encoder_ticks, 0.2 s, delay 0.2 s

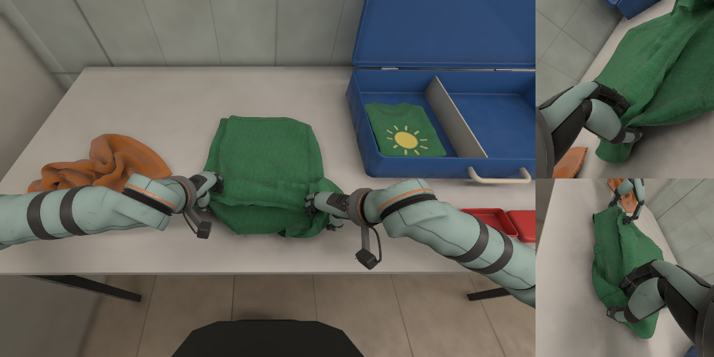R joints 33 51 -35 138 68 -87 46, 390 -113 24, 3 1 -100, 66 75 3, 36, tips 13 15 104, 18 64 105, 3 64 105. L joints 56 60 -61 135 53 -88 94, 441 123 24, 7 -2 -100, -94 34 -7, 36, tips 13 -15 105, 18 -64 105, 3 -63 105. Torso joints 173. Base. Head 0 44. Camera 185 0 495, 55 0 -84, 0 -100 0
2420,2626,1652,3616,2818,1058,2573,36,13,15,104,18,64,105,3,64,105,2680,2731,1359,3583,2650,1046,3116,36,13,-15,105,18,-64,105,3,-63,105,173,0,0,2048,2047,2549

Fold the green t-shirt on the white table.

2478,2658,1662,3630,2912,1022,2607,37,13,14,105,18,64,105,3,64,106,2710,2755,1382,3612,2712,1019,3129,37,13,-15,105,18,-64,106,3,-64,106,173,0,0,2048,2047,2549
